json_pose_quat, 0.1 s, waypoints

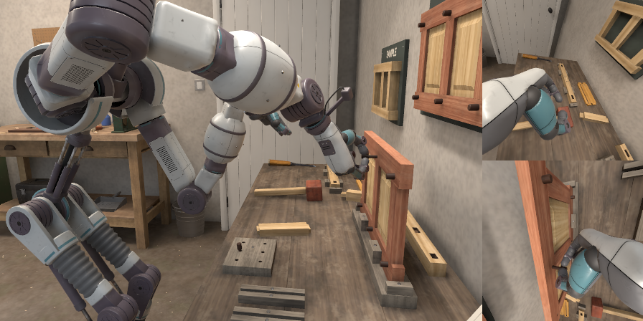R 858 -100 262, 65 72 -24, 4 -35 -94, 0, tips 25 42 135, 27 69 136, 9 56 78. L 646 302 259, 73 -13 -68, -2 -98 18, 12, tips 24 -35 133, 26 -81 136, 9 -54 93. Base. Camera 709 -1045 466, -18 96 -22, 98 18 -2
{"right": {"position": [0.858, -0.100, 0.262], "rotation": [0.543, -0.765, 0.180, -0.295], "gripper": 0.000, "thumb": [0.025, 0.042, 0.135], "index": [0.027, 0.069, 0.136], "middle": [0.009, 0.056, 0.078]}, "left": {"position": [0.646, 0.302, 0.259], "rotation": [0.085, 0.915, 0.028, 0.394], "gripper": 0.012, "thumb": [0.024, -0.035, 0.133], "index": [0.026, -0.081, 0.136], "middle": [0.009, -0.054, 0.093]}, "base": [0.000, 0.000, 0.000]}

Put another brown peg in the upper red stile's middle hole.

{"right": {"position": [0.865, -0.100, 0.263], "thumb": [0.027, 0.054, 0.129], "index": [0.029, 0.059, 0.130], "middle": [0.009, 0.055, 0.079]}, "left": {"rotation": [0.088, 0.915, 0.024, 0.394], "thumb": [0.025, -0.036, 0.133], "middle": [0.009, -0.054, 0.092]}, "base": [0.000, 0.000, 0.001]}
